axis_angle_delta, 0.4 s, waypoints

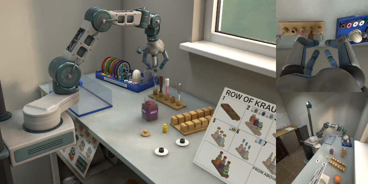R 720 88 174, 23 12 -97, 66 71 24, 31, tips 0 -25 158, 25 0 157, 0 25 158, -25 0 158. Base. Camera -302 -1128 701, 55 74 -39, 80 -60 -1

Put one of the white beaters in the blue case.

position: 0.0 0.2 -5.5; rotation: -0.53 0.58 0.62 0.1; gripper: 4.2; thumb: 0.0 -0.5 0.0; index: 0.5 0.0 0.0; middle: 0.0 0.5 0.0; ring: -0.5 0.0 0.0
base: 0.0 0.0 0.0
